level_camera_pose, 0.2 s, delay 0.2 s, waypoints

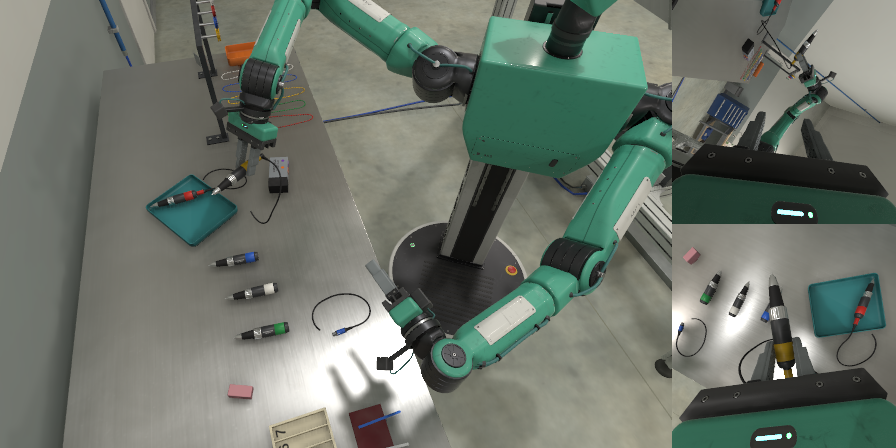R -215 705 704, -26 91 -33, -78 0 62, 25. L 78 703 417, -49 0 87, -37 -91 -21, 52. Camera 936, 0 80 60, 100 0 0
R446676426474591467422500562025 L519676354451500587463409479052

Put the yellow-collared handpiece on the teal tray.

R431679434464590476444500583000 L520676354451501587464409480052
